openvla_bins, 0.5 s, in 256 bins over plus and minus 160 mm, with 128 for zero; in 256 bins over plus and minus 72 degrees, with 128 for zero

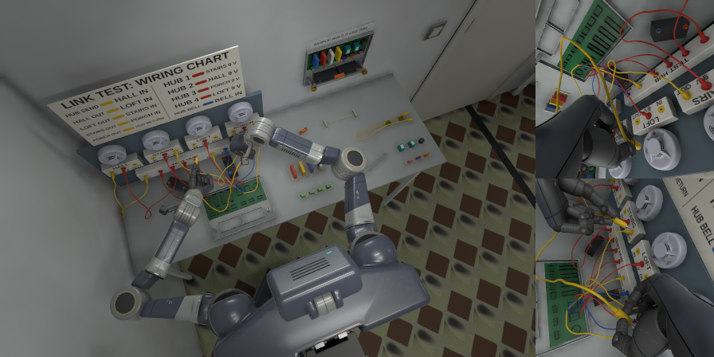R -86 -85 1273, 19 41 89, -90 -30 32, 0, tips 20 35 106, 19 55 108, 7 45 63, -10 43 56, -22 42 51. L -265 -39 1251, -12 -93 36, -28 -32 -90, 0, tips 14 -36 125, 16 -53 126, 7 -44 68, -10 -41 60, -21 -40 54. Base. Camera 1474, -3 -36 -93

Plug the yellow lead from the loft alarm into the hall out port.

129 128 128 128 128 128 0 128 128 128 128 128 128 128 128 128 128 128 128 128 128 128 129 128 128 128 128 128 0 128 128 128 128 128 128 128 128 128 128 128 128 128 128 128 128 130 128
